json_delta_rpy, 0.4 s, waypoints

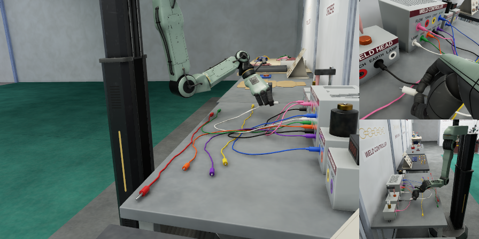R 502 198 54, 40 20 -90, 24 -96 -11, 0, tips 22 44 129, 25 64 131, 8 54 76, -13 51 68. Base. Camera 410 -1217 364, -23 94 -25, 97 23 -5

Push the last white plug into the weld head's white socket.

{"arm": {"position": {"x": 57.4, "y": -50.1, "z": -11.7}, "rotation": {"roll": 1.2, "pitch": 0.5, "yaw": -17.2}, "thumb": {"thumb_x": 0.9, "thumb_y": 6.8, "thumb_z": -3.1}, "index": {"index_x": 1.1, "index_y": -6.0, "index_z": -3.2}, "middle": {"middle_x": -0.1, "middle_y": 0.0, "middle_z": 0.4}, "ring": {"ring_x": 0.0, "ring_y": 0.0, "ring_z": -0.1}}}
